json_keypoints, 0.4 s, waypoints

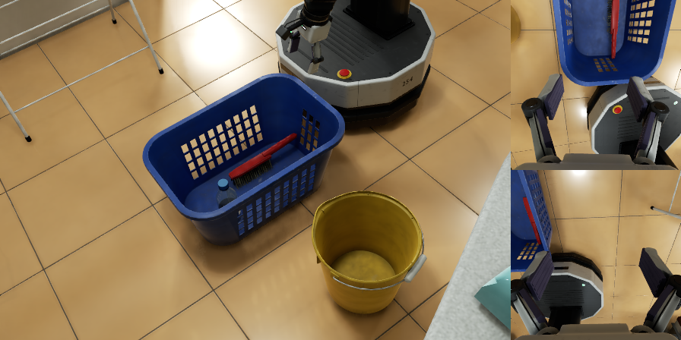R 679 -248 660, 0 0 -100, 0 -100 0, 96. L 456 314 576, 18 -18 -97, -4 -98 18, 74. Camera 1088 1188 1467, -29 -57 -77, -82 56 -11
{"right": {"points": [679.3, -247.2, 779.6, 679.1, -189.6, 659.4, 679.1, -305.6, 659.8]}, "left": {"points": [435.3, 335.7, 691.7, 454.7, 267.8, 583.9, 458.2, 360.3, 567.3]}}

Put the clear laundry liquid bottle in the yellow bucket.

{"right": {"points": [679.4, -247.5, 779.4, 679.3, -189.6, 659.4, 679.3, -305.6, 659.5]}, "left": {"points": [559.4, 285.2, 728.8, 588.9, 226.7, 617.8, 592.8, 320.2, 609.3]}}
